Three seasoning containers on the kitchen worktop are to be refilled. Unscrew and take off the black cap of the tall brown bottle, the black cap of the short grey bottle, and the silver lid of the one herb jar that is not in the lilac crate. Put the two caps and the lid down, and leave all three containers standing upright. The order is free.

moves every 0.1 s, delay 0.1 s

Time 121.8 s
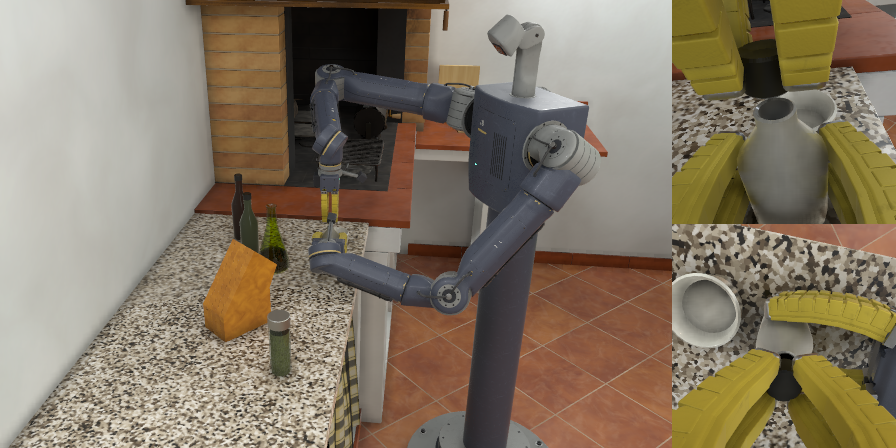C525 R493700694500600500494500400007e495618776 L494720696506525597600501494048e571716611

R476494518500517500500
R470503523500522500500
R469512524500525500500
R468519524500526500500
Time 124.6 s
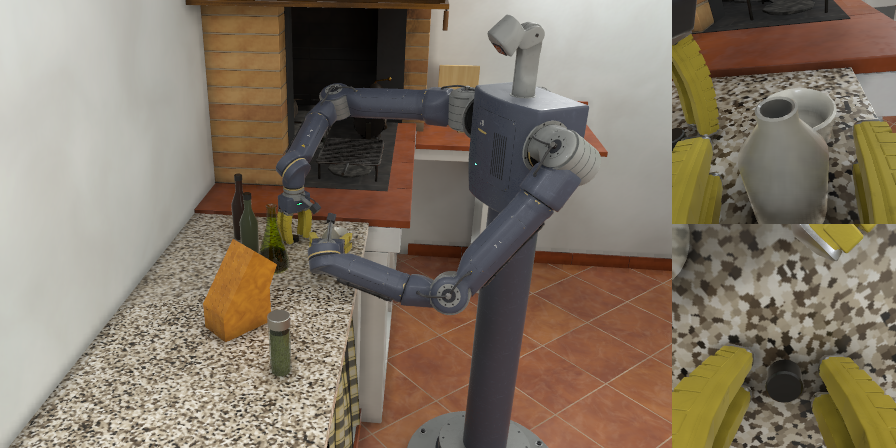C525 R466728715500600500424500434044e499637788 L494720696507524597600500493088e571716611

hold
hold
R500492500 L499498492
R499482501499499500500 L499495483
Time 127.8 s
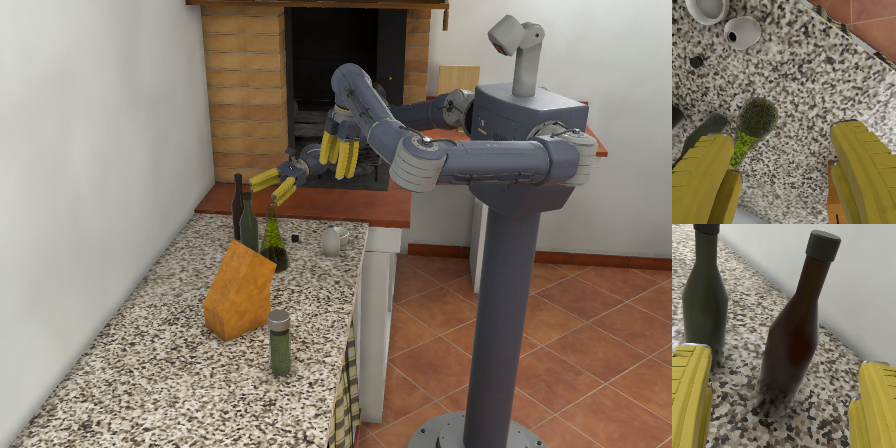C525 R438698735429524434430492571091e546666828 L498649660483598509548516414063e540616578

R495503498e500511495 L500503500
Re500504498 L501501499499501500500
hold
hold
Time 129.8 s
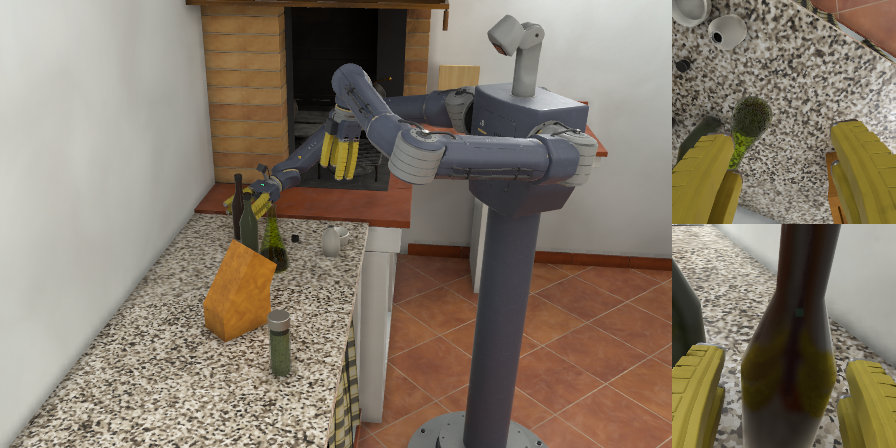C525 R421708720440524423421500561078e518653810 L498650660483598504544511411063e540612580

hold
hold
R500500500500500500460
R500500500500500500460
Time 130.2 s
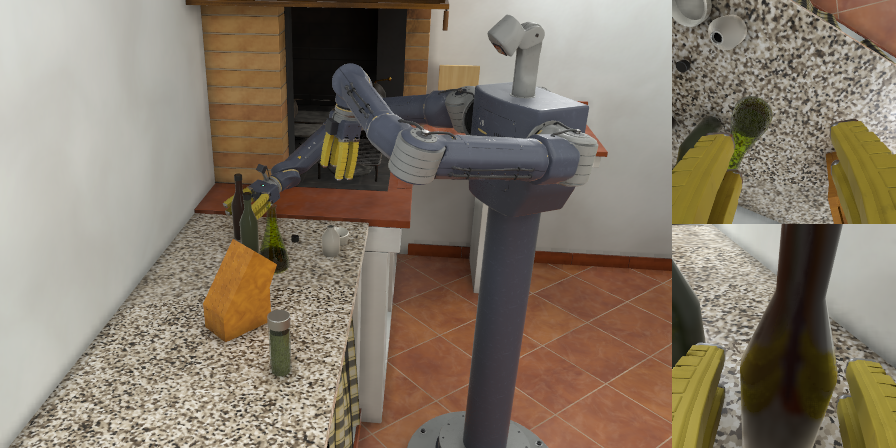C525 R421708720440524423421500562078e518653810 L498650660483598504544511411063e540612580

R500500500500500500460
hold
hold
R500500500500500500460
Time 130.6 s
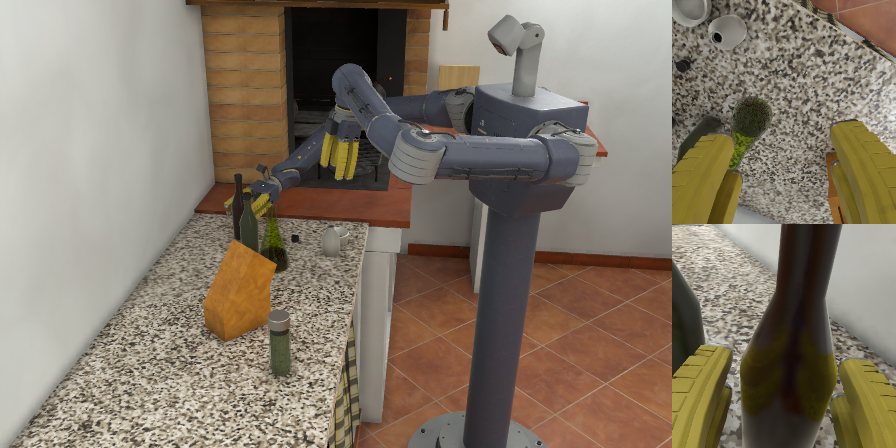C525 R421708720440524423421500562057e518653810 L498650660483598504544511411063e540612580

R500500500500500500460
R500500500500499500490
R500500499500499500490
R500500499500500500490
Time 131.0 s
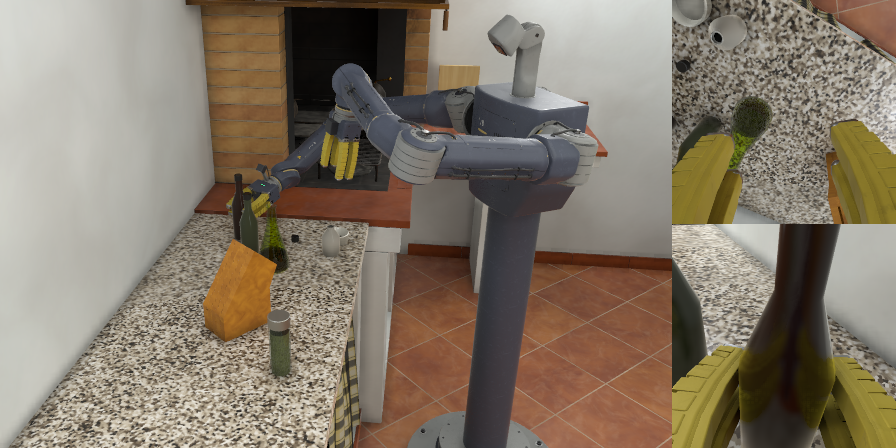C525 R421708720441524423421500561048e518653810 L498650660483598504544511411063e540612580

hold
hold
hold
hold
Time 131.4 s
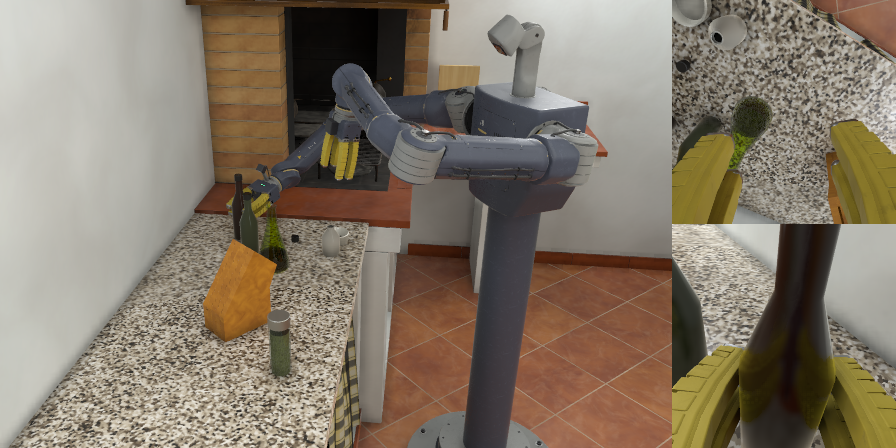C525 R421708720441524423421500561048e518653810 L498650660483598504544511411063e540612580

hold
R505498502
R511495507500499500500
R521493515500498500500
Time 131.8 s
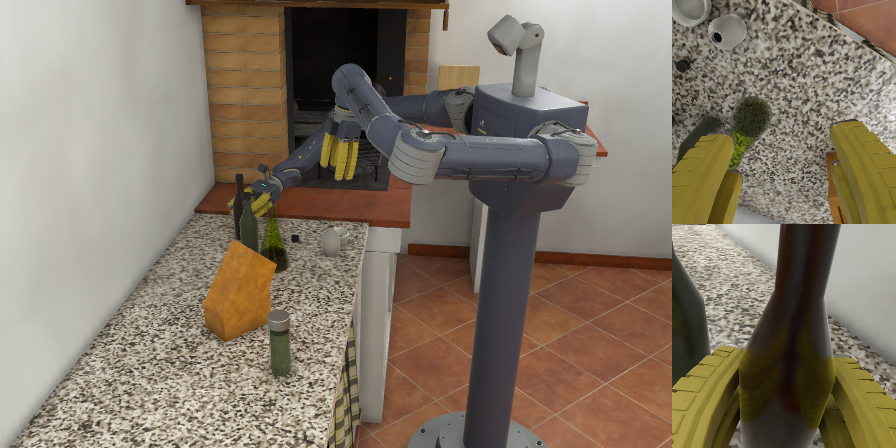C525 R422708721441524423421500561048e518653811 L497650660483598504544511411063e540612580

R531493520500497500500
R539493523500497500500
R543492524500497500500
R544491522500497501500
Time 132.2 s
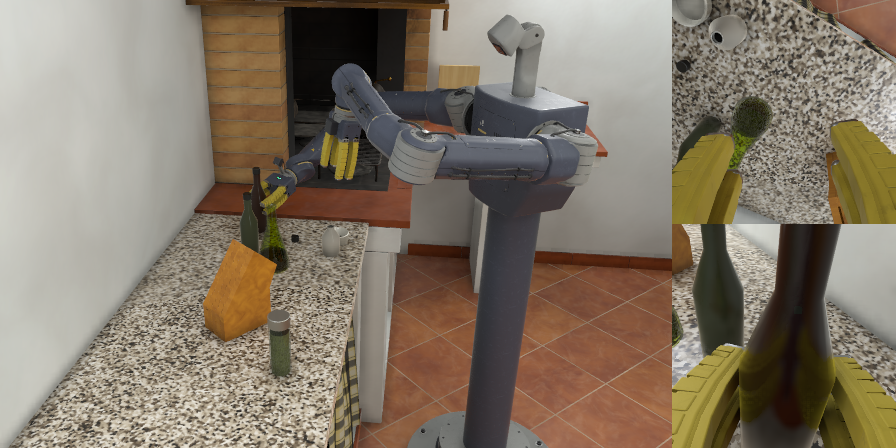C525 R439705731444525421419500558048e531647824 L497650660483598504544511411063e540612580

R544491519
R540488511499500500500
R535486503499503500500
R528487497500504500500
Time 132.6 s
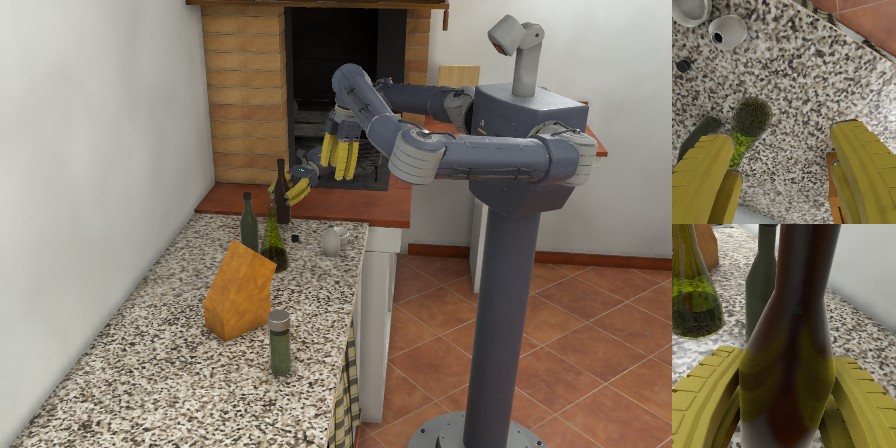C525 R456700736442524422419500559048e544641833 L498650660483598504544511411063e540612580

R518490492500504500500
R509492488500504501500
R506493487500504500500
R507493487500504500500
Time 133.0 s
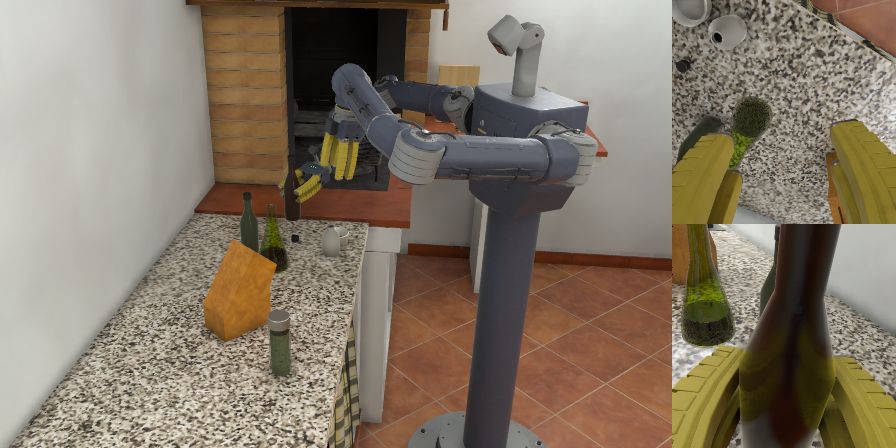C525 R461697733438524425423499564048e546640835 L497650660483598504544511411063e540612580

R507493488500505500500
R506494486499505500500
R505494480500506500500
R505494474500507500500
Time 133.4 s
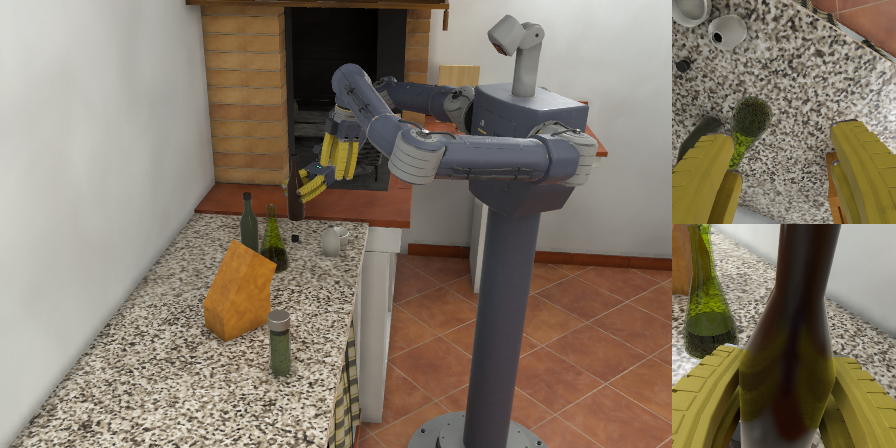C525 R464694726433524430428500569048e545641834 L498650660483598504544511411063e540612580

R505495470500507500500
R506495464500507500500e476522480
R508497456500507500500e470528473
R510499452500506500500
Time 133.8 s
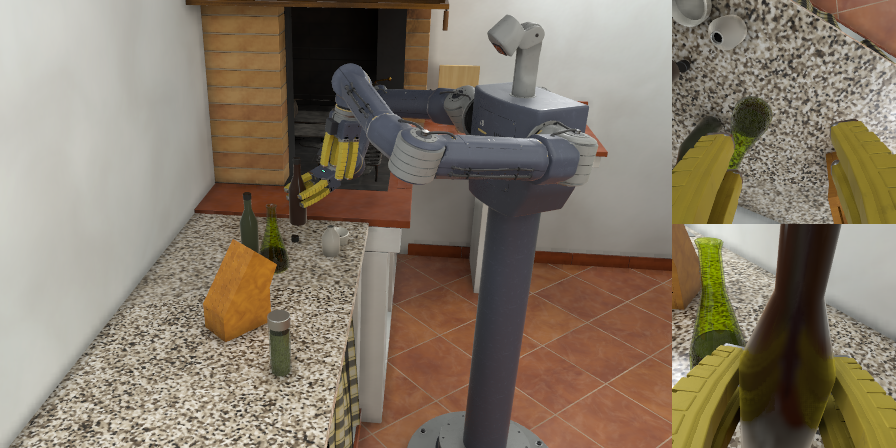C525 R467692709425524439437499578048e533651824 L498650660483598504544511411063e540612580

R510500451500504500500
R513503452
R515506453
R517508454 L500502500
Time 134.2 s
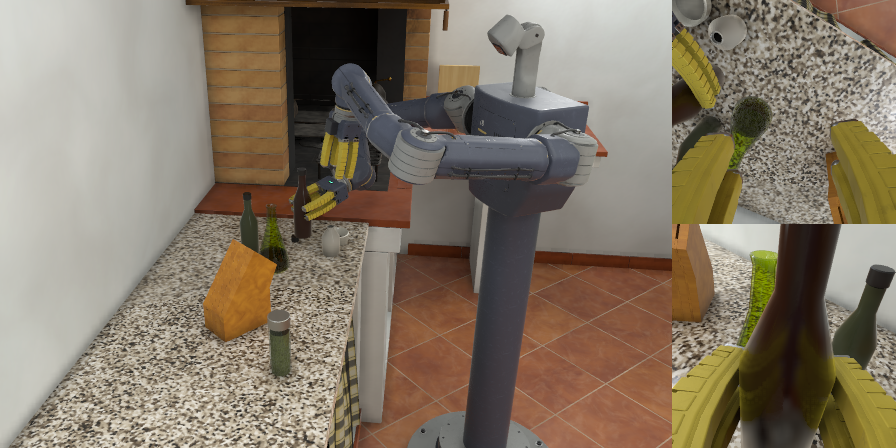C525 R471693691422524442440499580048e522661812 L497650660483598504544511411063e540612580

R519509455499499500500e480529458 L499506501
R521512457499497500500 L498511501
R523514459500496500500 L497515501
R525516464500496499500 L496518501
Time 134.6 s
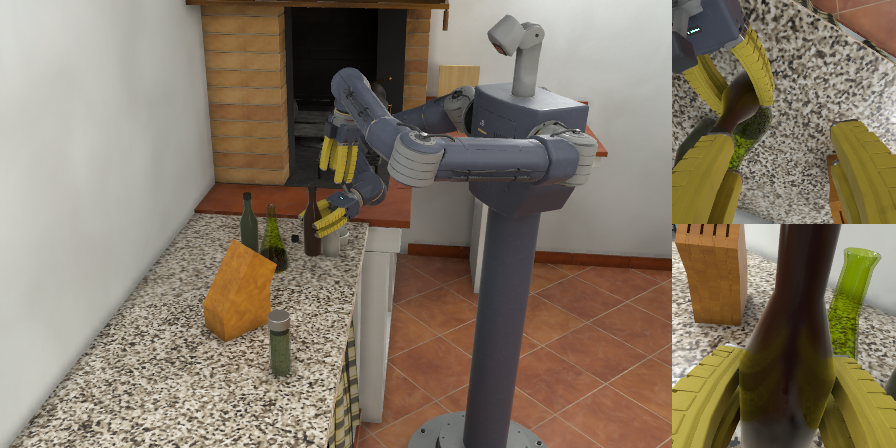C525 R480699671424524440438499578048e514674794 L497654660483598504545511411063e539614580

R524516469500497499500 L496519501e498517500
R519514479499497500500 L496519501
R512511488 L497517501
R506510495 L498513501
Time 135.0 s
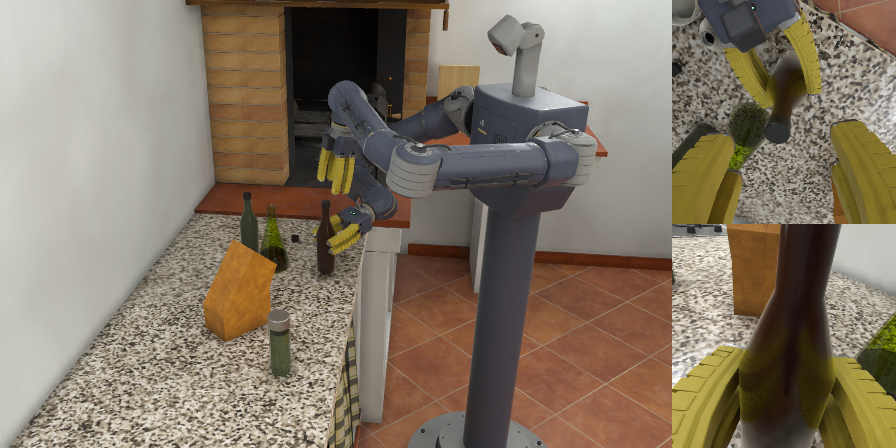C525 R489706659427524436434500575048e513687781 L495663661483598504544511411063e538622581

R502508499 L500509500
R500505500
L500501500
hold
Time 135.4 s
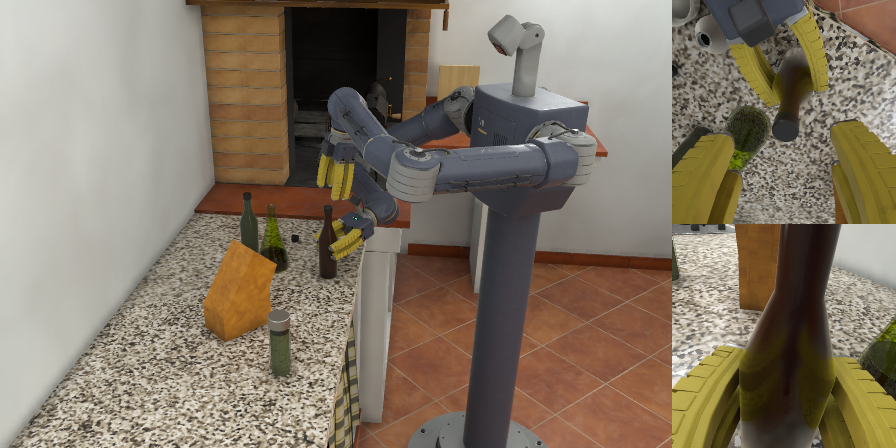C525 R490708658427524436434500575048e514688780 L495665661483598504544511411063e538623580

hold
L499504500499505498500
L498508500498511497497
L497511500497514495500
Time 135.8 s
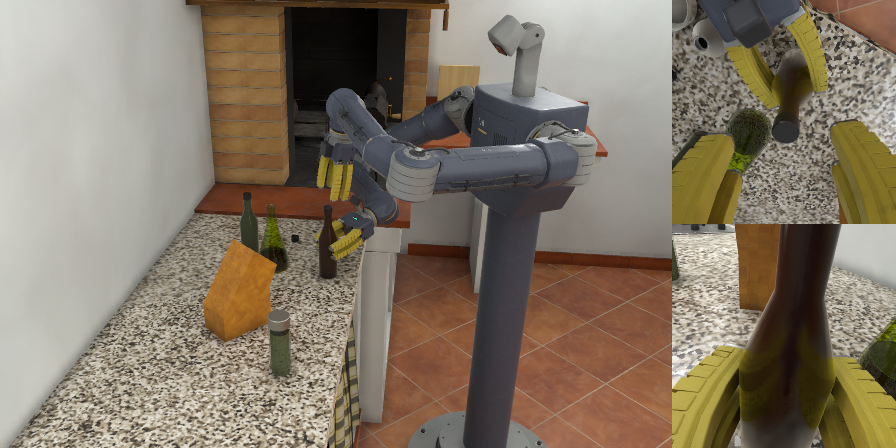C525 R490708658427524436434500575048e514688780 L495666661485599504540510409063e538623581

L497513500497516494487
L497515501497516493500
L497515500497516493480e496502510
L497514500498516495500e497503508
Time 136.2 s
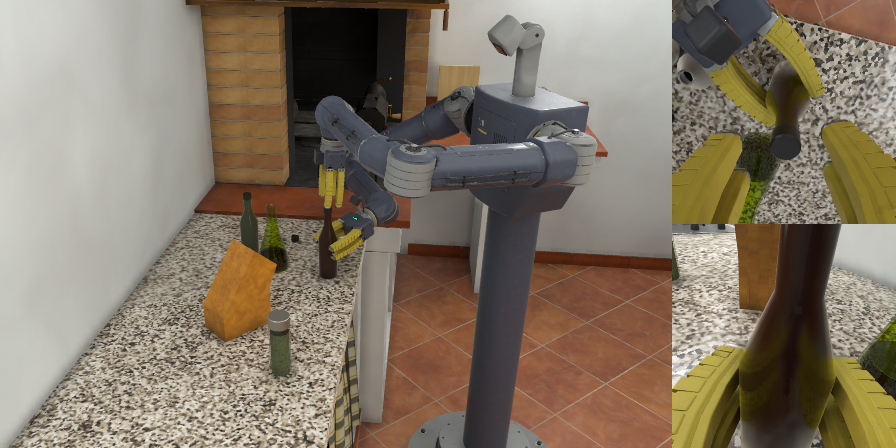C525 R490708658427524436434500575048e514688780 L493673661497600501514502401043e536623585

L499513500499516496496e498503505
L500509500499513498500
L500507500500510500500
L500505500500506500500
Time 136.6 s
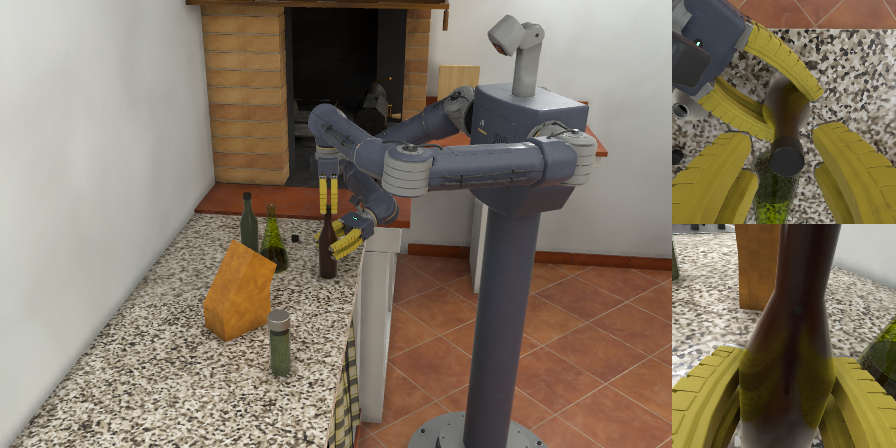C525 R490708658427524436434500575048e514688780 L493677661500600500496500400040e536623586

L500504500
hold
hold
hold
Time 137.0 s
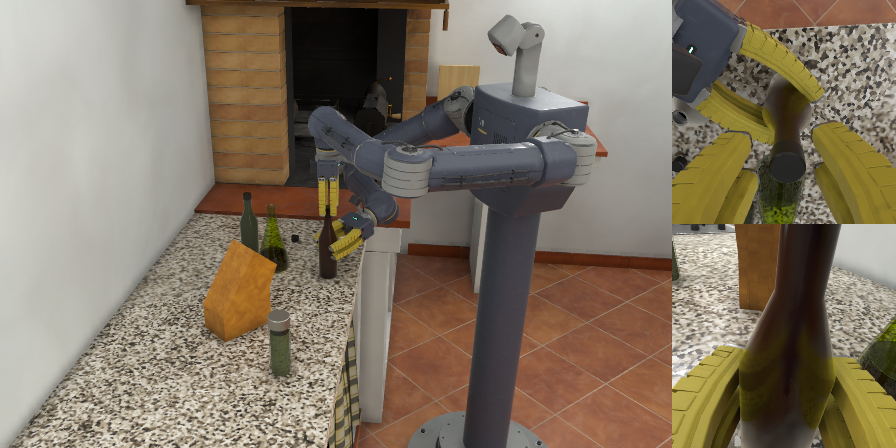C525 R490708658427524436434500575048e514688780 L493679661501600500492500400040e536624587

L500500500500500500460
hold
hold
hold
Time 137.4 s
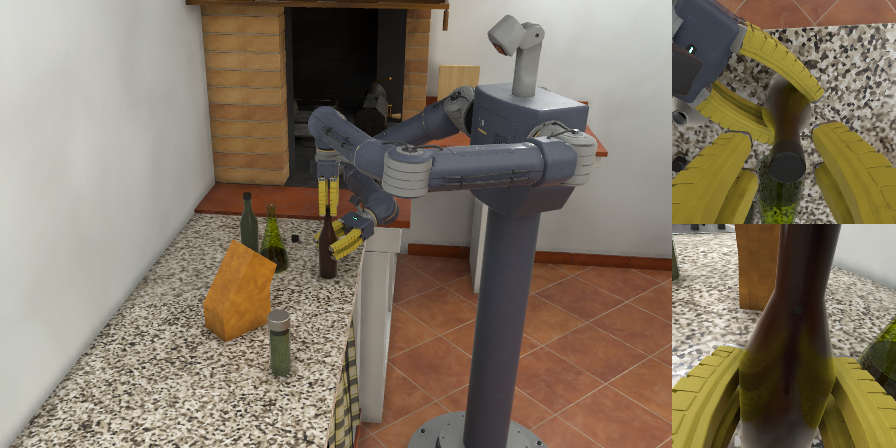C525 R490708658427524436434500575048e514688780 L493679661501600500492500400040e536624586

hold
hold
hold
hold
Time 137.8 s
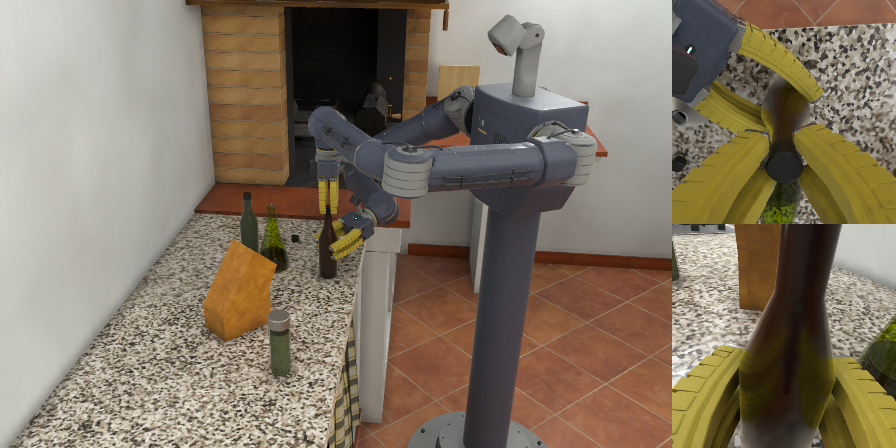C525 R490708659427524436434500575048e514688780 L493679661500600500492500400012e536624586

hold
hold
hold
hold
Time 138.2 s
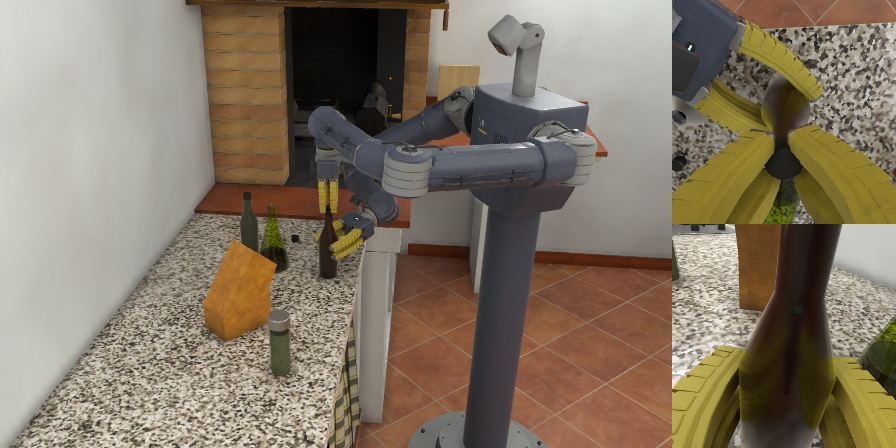C525 R490708659427524436434500575048e514688780 L493679661500600500492500400007e536624586

L500500500500488500500
L500500500500475500500
R499501500500500499500 L500500500500463500500e499513500
L500499500500453500500e499516501
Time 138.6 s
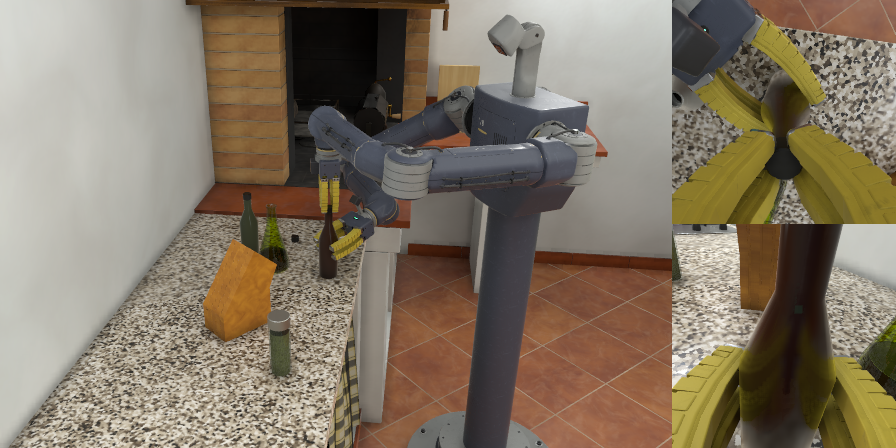C525 R490708659427524436434500575048e514688781 L493678661500600500517500401007e536625586

L500499500500449500500e499516502
L500499500500449500500e499515502
L500499500500450500500e499515503
L501499500500450500500e499516503
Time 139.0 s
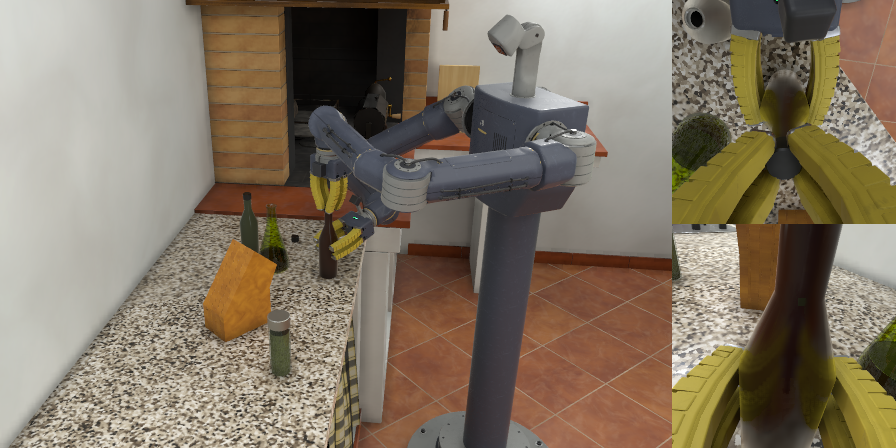C525 R490708659427524436434500575048e514688781 L492678661500600500580500441007e535632587

L501499500500449499500e499516504
L501499500500449499500e499515505
L500499500500451499500e499515505
L501499500500452500500e500508503
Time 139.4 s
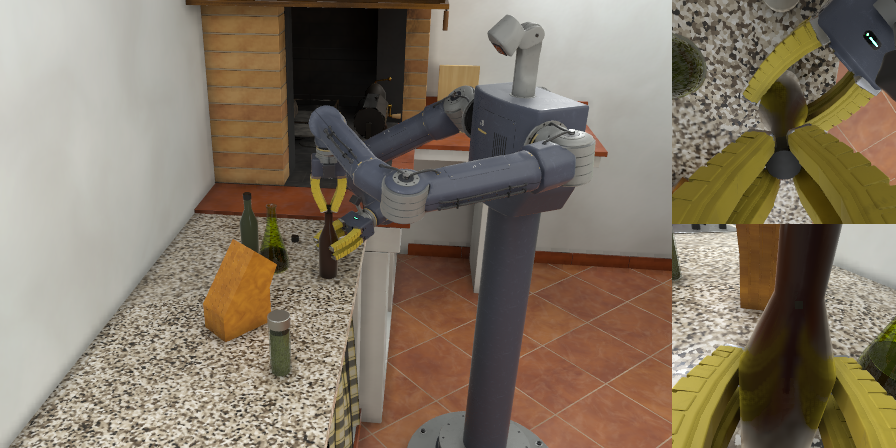C525 R490708659427524436434500575048e514688780 L492678661500600500597500522007e535641589

L501499500500452500500e500502501
L501499500500451499500e500498501
L500499500500452499500e499498501
L500499500500452500500e500498500
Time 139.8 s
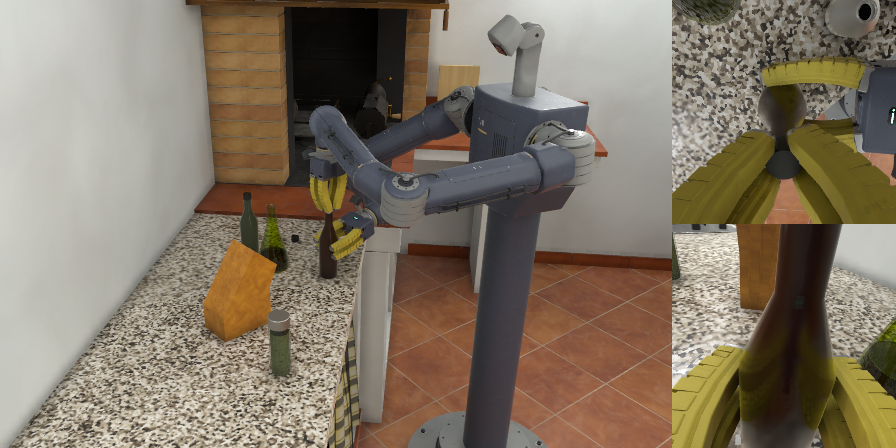C525 R490708659427524436434500575048e514688780 L492678661500600500557500582007e535641589

L501499500500452500500e500498500
L501499500500452499500e500500501
L501499500500452499500e500500501
L500499500500452500500e500498500
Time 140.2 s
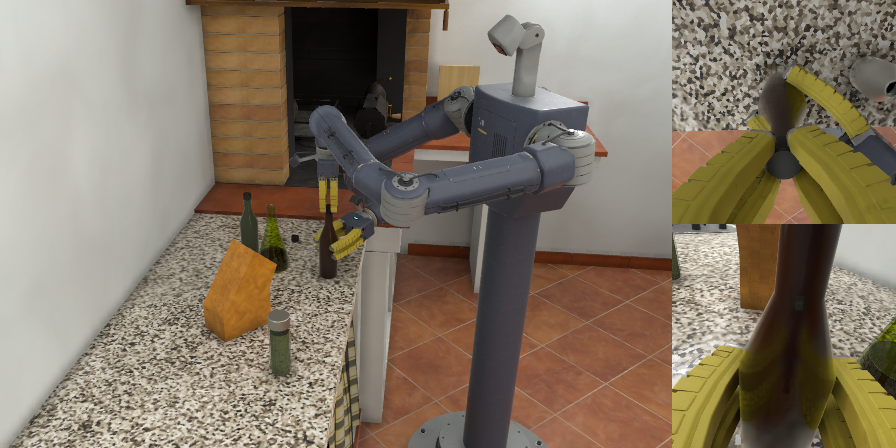C525 R490708659427524436434500575048e514688780 L493678661500600500496500600007e535641589

L500499500500452500500e500499500
L501499500500452500500e500500501
L501498501500452499500e500499501
L501498500500452499500e500496500
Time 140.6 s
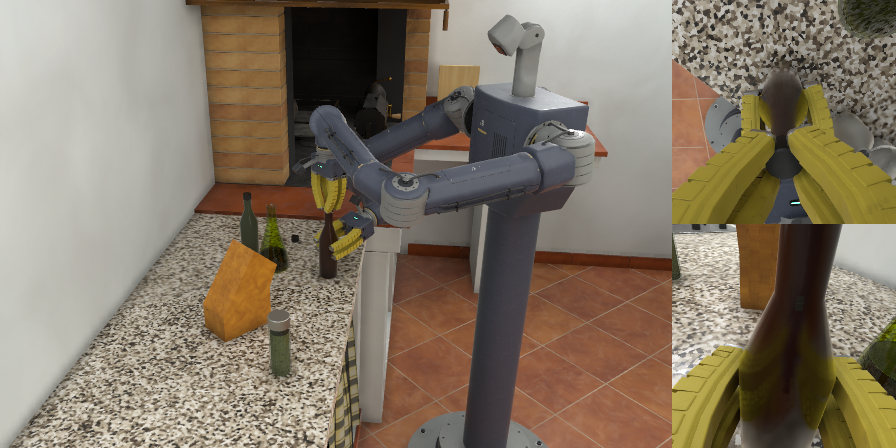C525 R490708659427524436434500575048e514688781 L493678661500600500430500572007e535641589

L500498500500452500500e500495500
L500497500500452500500e500498500
L500496500500453499500e499494500
L501495500500459499500e499488499
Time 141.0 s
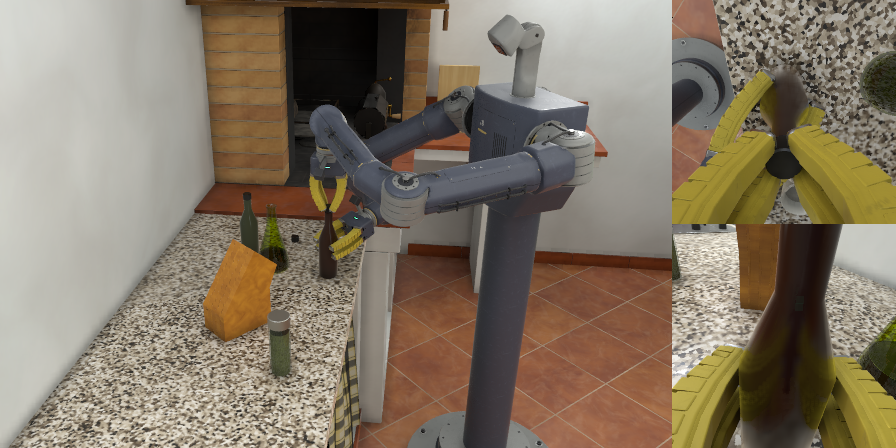C525 R490708659427524436434500575048e514688781 L492678661500600500400500507007e535641589

L501495500500469500500e500487498
L499498500500484500500e500493498
hold
hold
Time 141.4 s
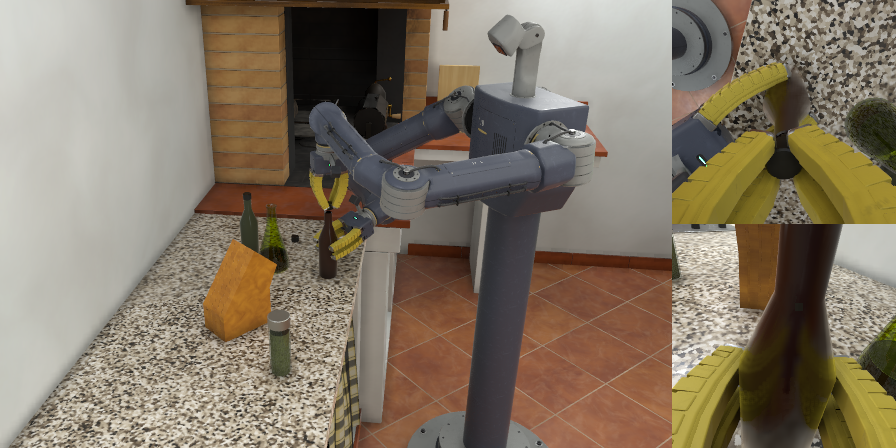C525 R490708659427525436434500575048e514687781 L493676661500600500405500470007e535637589

L500497500500502500500
R500500500 L500493498500504500500
R497496502 L498490494500510500500
R493489506 L497490490500515500500
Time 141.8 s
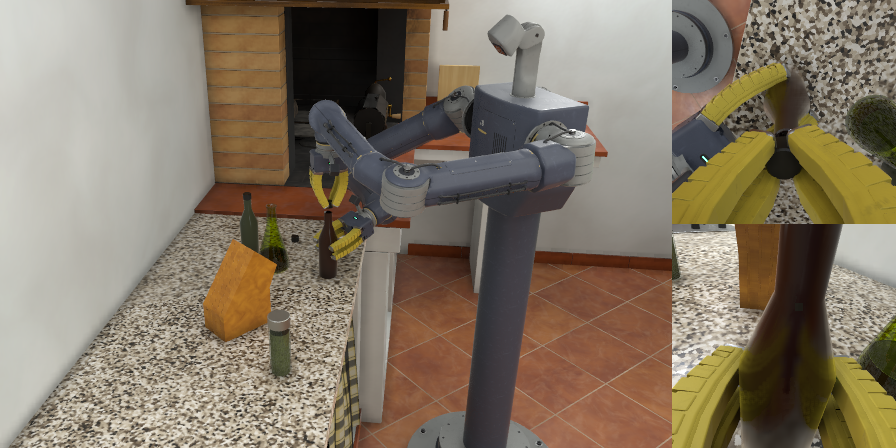C525 R490708659427525436434501575048e514687781 L493674660500600500403500474007e535635588

R486480515 L496497486500519500500
R480476523e495468526 L495505483500521500500
R478476531500499500500e499462534 L495512483500521500500
R477478536e506462540 L496516484500520500500
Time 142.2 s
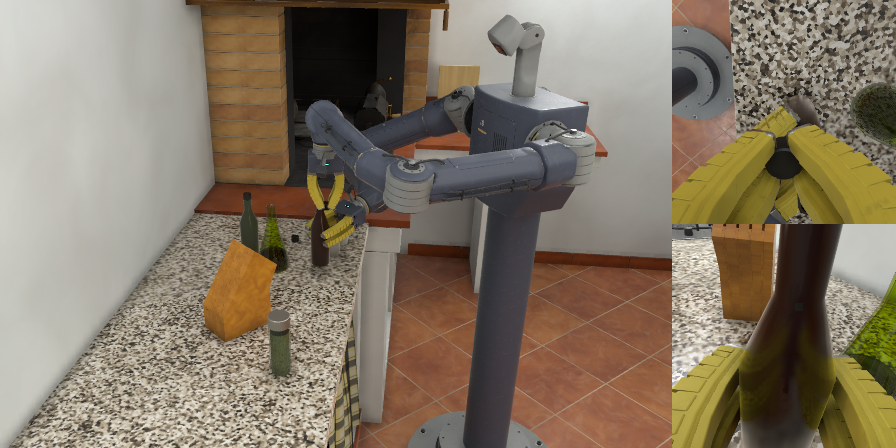C525 R482699668428524436434501575048e513675792 L490675653500600500400500508007e537631583

R479481541500499500500e513464543 L497519486500518500500
R482484544e519466544 L497520487500518500500
R484488546500499501500e524468543 L497521488500517500500
R486493547500498501500 L497522488500516501500
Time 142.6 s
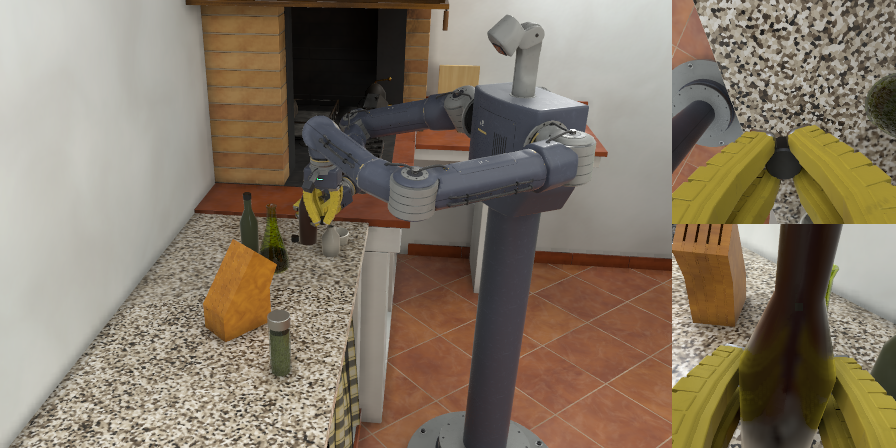C525 R474692685428524435433501574048e518663806 L489682648501600500405501532007e539634579

R488497548500498500500 L497523489500516501500
R490499548500498500500 L498523490500517500500
R491503549500498500500 L498522490500516500500
R491506548500498500500 L498523490500516500500
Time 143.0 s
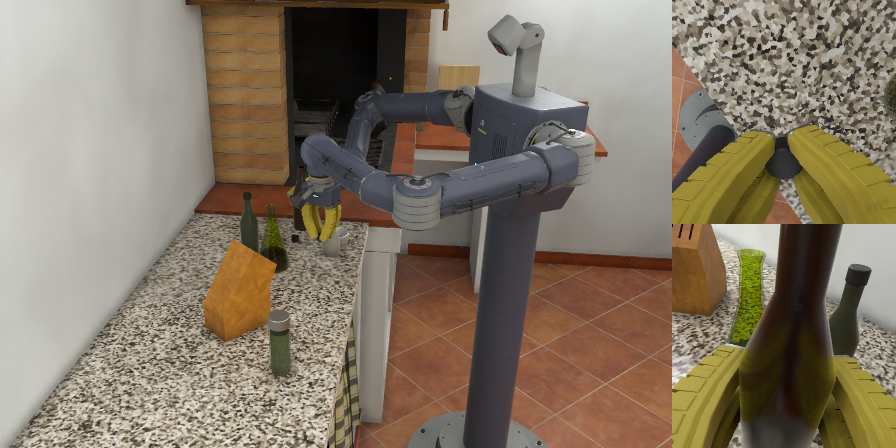C525 R469692706430524432430500572048e531652823 L488693643500600500416500555007e541638576

R491509545500498500500 L499522491500516500500
R491511542500497500500 L499521492500515500500
R490511534501497500500 L499517494500512500500
R489511527501497500500 L499515495500510500500
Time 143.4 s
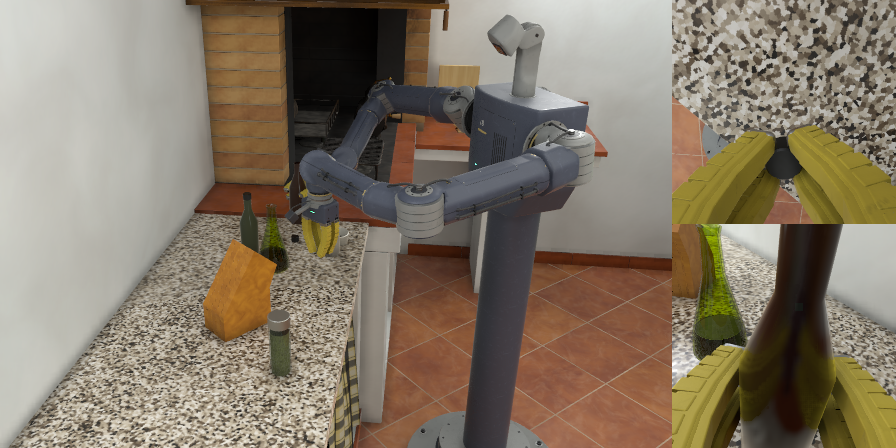C525 R465697727434524429427501568048e545643834 L487703639500600500433500574007e542642573

R488511522500498500500 L499514495500510500500
R486511520500498500500 L499514495501510500500
R478511514500497500500 L500515496501511500500
R471512508500497500500e485507490 L500517495500512501500
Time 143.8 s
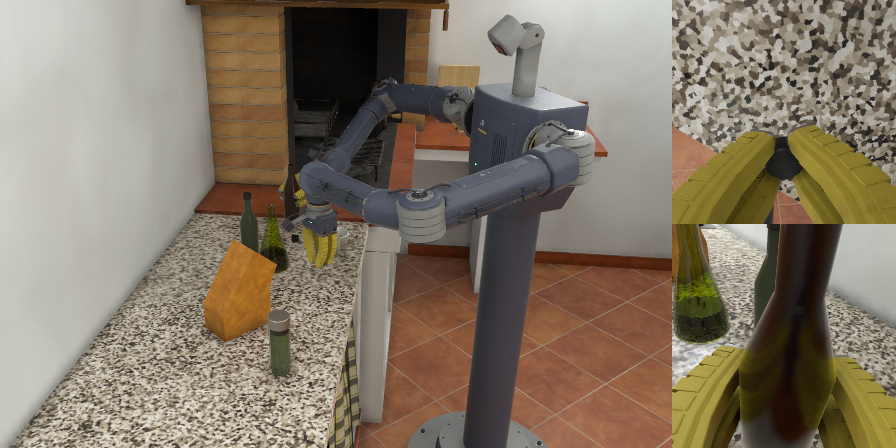C525 R460701734436525427425501566048e546644834 L487708637501600500443500582007e543644573

R465511501500497500500e477507485 L500519495500513501500
R459506492501497501500e471510480 L500521496500514500500
R455504484e467511475 L500523496500513500500
R455500479500500500500 L500523497500511500500
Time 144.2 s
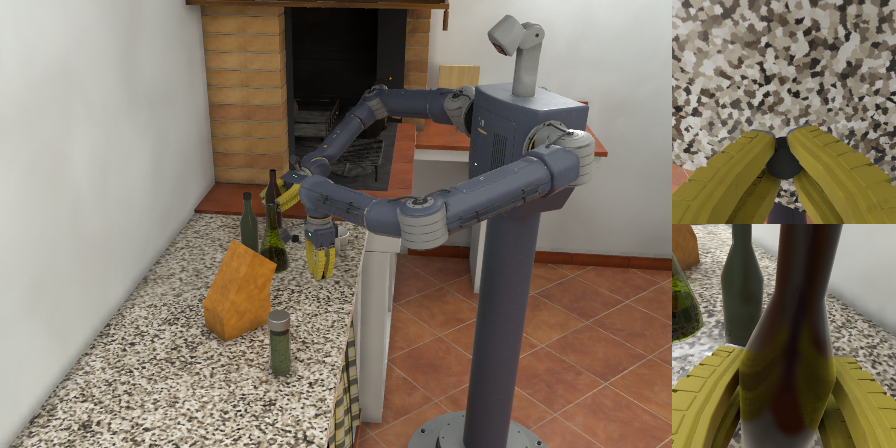C525 R441706732440524424421500562048e533649825 L487719635501600500463500593007e544649572

R458497476 L500519498500509501500
R461498476 L500514500500505501500
R469498479500500500500 L500510500500502500500
R479500485 L500508500500501500500
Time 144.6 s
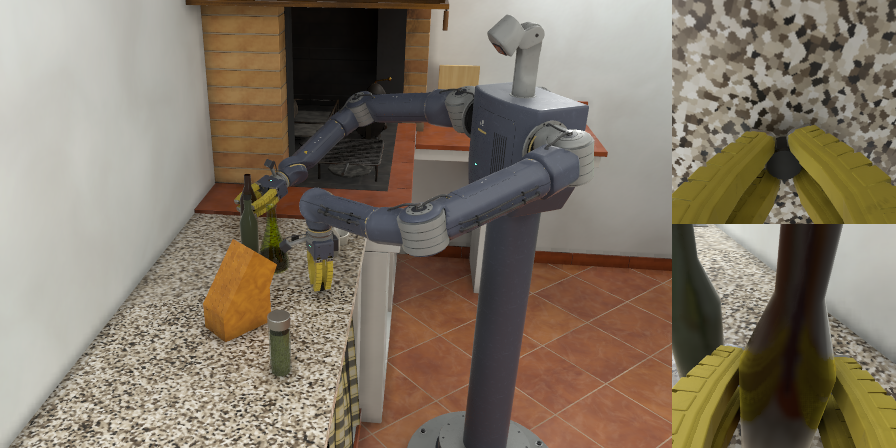C525 R425705723440524423421500561048e522650816 L487725635500600500472500596007e545652572

R488503492 L501507500
R496505497 L501507500
R500506500 L500505500
R501504500
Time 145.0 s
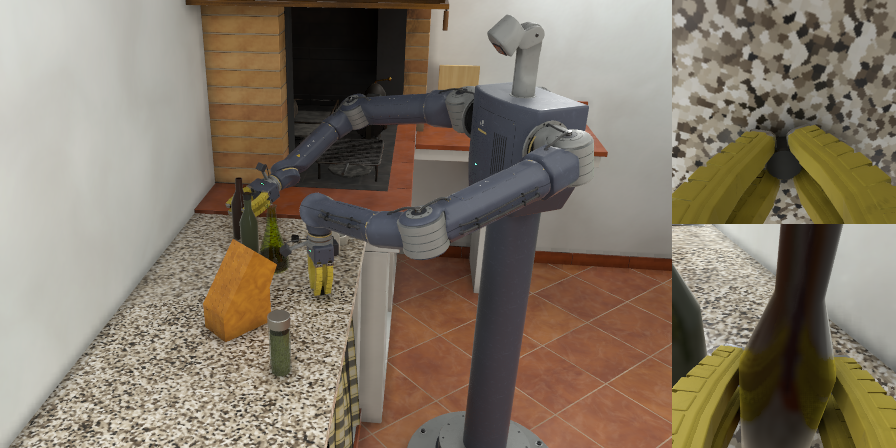C525 R421707720440524423421500561048e517651810 L487728635500600500472500596007e545654573

R500503500
hold
hold
R500502500500500500540 L500502500500500499537
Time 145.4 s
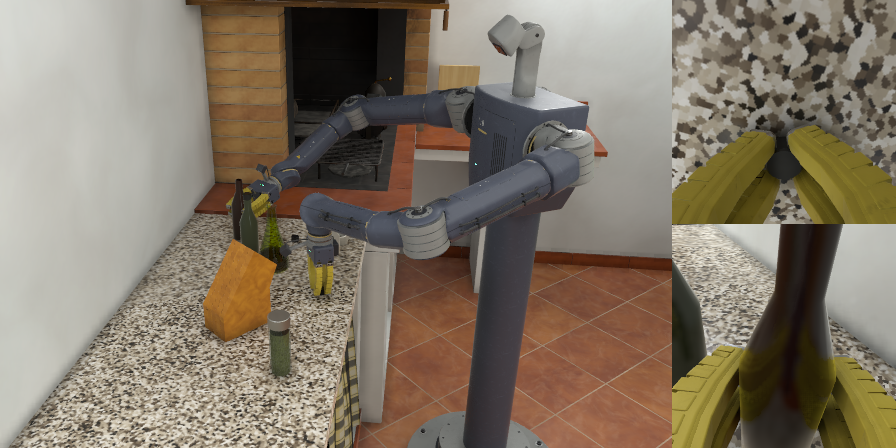C525 R421708720440524423421500561048e517652810 L487728635500600500472500596007e545654573

hold
L500502500500500500500
hold
hold
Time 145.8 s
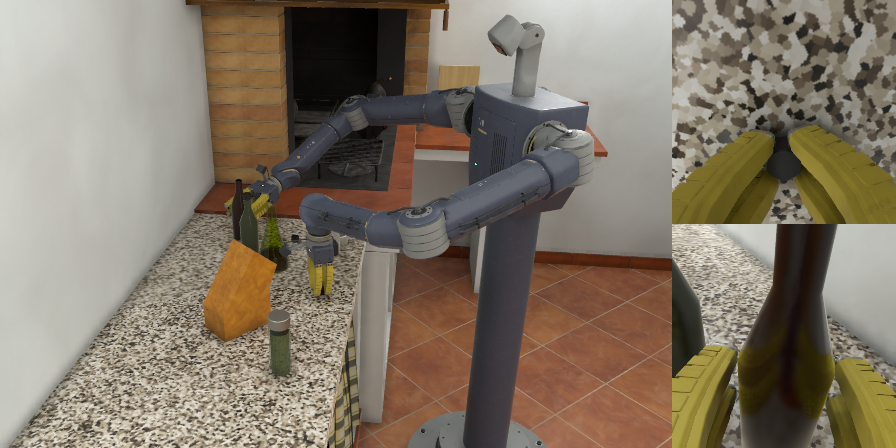C525 R421708720440524423421500561070e517652809 L487728635500600500472500596014e545654573

hold
hold
hold
hold
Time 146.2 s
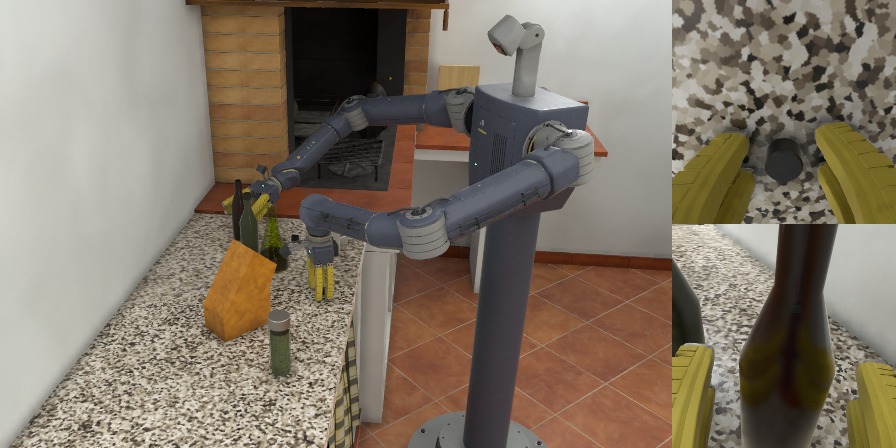C525 R421708720440524423421500561089e517652809 L487728635500600500472500596044e545654573

hold
R506497506 L500495500
R512493513499500500500 L500489500
R521485520497500500500 L499482500500500501500
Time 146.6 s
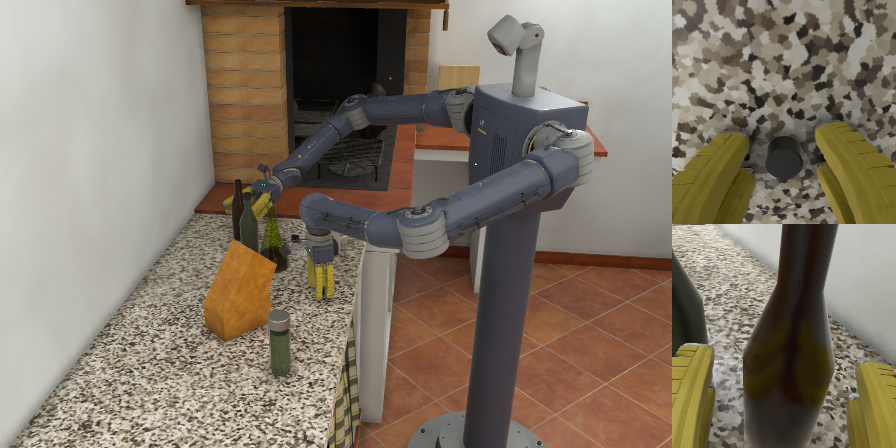C525 R423707723440524423421500562089e519651813 L487726635500600500472500596044e545653573

R529478520494500500500 L497477500
R536468514491499500500 L496471500499500503500e498485498
R539461503487499501500 L495469500498501504500
R539459490485499501500 L493470497497502506500
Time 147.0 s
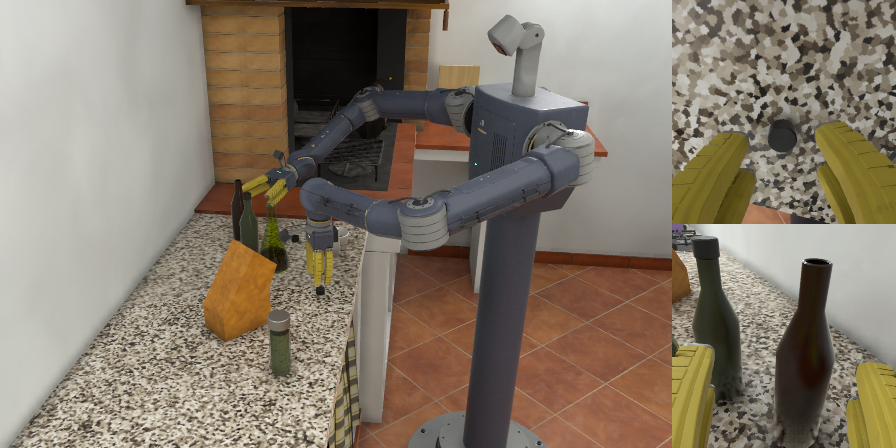C525 R436696729440516421421506561089e529648822 L485716635497600499473500596044e544648571

R537461481485499501500 L492471494497504507500
R535463472485500502500 L492472490496508507500
R534466465486500502500e500503500 L493474487495512507505
R532469461487499501500 L494476485494515506500
